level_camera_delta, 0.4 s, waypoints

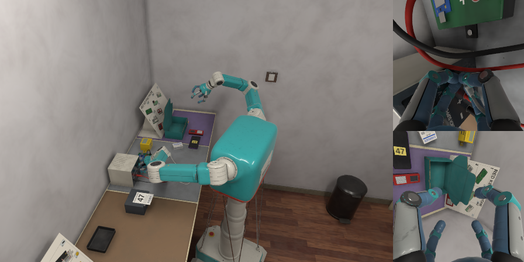R 16 929 1685, -64 74 22, -47 -60 65, 69, tips 0 -42 123, 41 0 123, 0 41 123, -41 0 123. L -336 1258 1327, -73 67 12, 64 60 48, 0, tips 0 7 118, 6 0 118, 0 -3 117, -21 0 124. Base. Camera 1319, 1 59 81, 100 -2 0

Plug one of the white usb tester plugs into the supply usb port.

R499501500500500500501t500499500i500500500m500500500r499500500 L503502496500500501500t500487491i480500485m500517487r535500477 B501500500
